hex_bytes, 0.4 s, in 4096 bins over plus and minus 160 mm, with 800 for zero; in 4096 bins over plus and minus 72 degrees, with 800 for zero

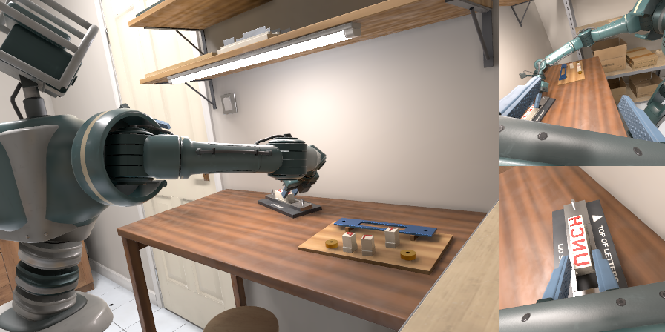R 92 310 1174, -33 63 70, 91 1 42, 31. L -323 54 1158, 72 20 -67, -67 43 -60, 110. Base. Camera 1266, -2 17 99, 99 15 0

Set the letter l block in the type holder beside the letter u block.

7B57D85D96C17FB8F1B15800800800800800800000800800800
